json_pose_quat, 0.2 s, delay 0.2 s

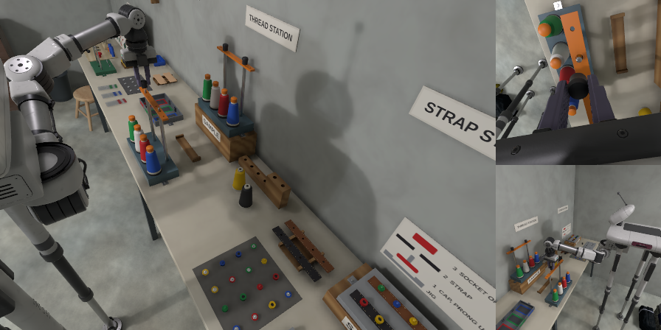R 581 460 334, -1 -1 -100, 100 0 -1, 23. Base. Camera 345 -571 830, 45 60 -67, 84 -54 8
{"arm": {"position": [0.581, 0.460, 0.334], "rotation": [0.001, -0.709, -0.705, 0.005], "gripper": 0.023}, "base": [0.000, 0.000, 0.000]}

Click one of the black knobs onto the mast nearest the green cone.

{"arm": {"position": [0.587, 0.465, 0.333], "rotation": [0.003, -0.709, -0.706, 0.002], "gripper": 0.000}}
